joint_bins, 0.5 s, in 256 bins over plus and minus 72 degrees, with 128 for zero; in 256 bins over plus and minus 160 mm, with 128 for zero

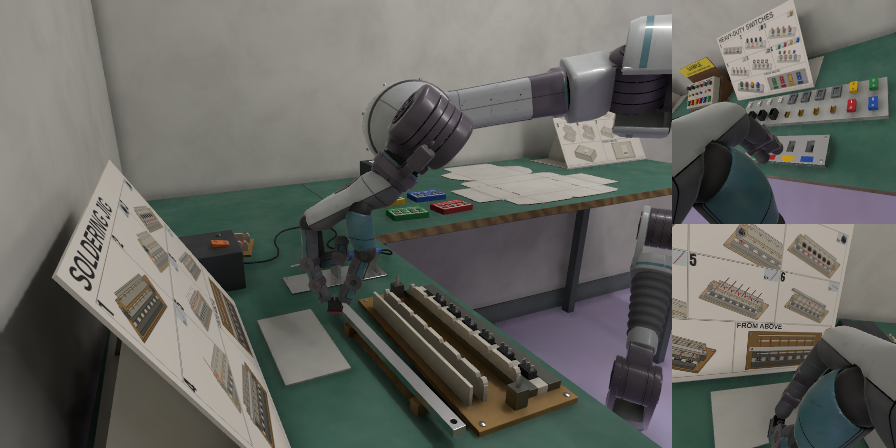R joints 97 68 -62 104 43 -97 106, 761 -528 889, 17 4 -98, 28 -96 0, 0, tips 21 43 152, 25 72 154, 9 54 81. L joints 122 30 -75 113 58 -97 77, 718 -22 1033, 0 0 -100, -100 0 0, 119, tips 22 14 152, 30 -130 154, 6 -130 154. Torso joints 341. Camera 1232 -227 1174, -80 -50 -32, -52 85 -3

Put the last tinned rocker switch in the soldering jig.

118 151 131 144 143 175 82 0 128 128 128 128 128 128 128 129 127 128 128 128 128 128 128 128 255 128 128 128 128 128 128 128 128 128 128
